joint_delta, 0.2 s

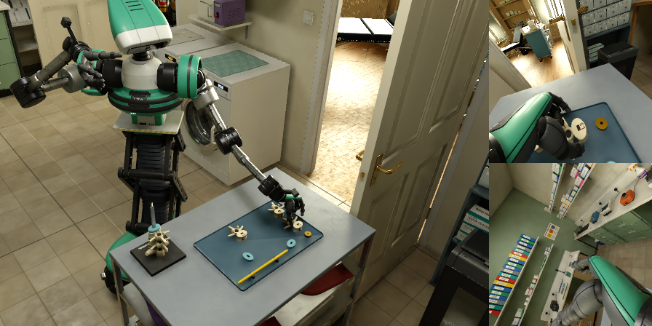R joints 92 32 -50 106 -128 57 -38, 511 45 701, 27 96 10, 94 -24 -24, 96, tips 15 -12 123, 21 106 124, 4 106 125, -13 107 122, -28 104 102. L joints 25 30 19 60 -23 -92 118, 386 675 60, 20 27 -94, 81 -59 0, 41, tips 15 -8 124, 15 -85 125, 6 -43 74, -10 -40 66, -21 -39 60. Torso joints 342. Base. Camera 1694 485 1190, -83 -2 -56, -5 100 5

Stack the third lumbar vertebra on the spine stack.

L519501495434494543524501t500499500i500500500m500500500r500500500l500500500 B500500500
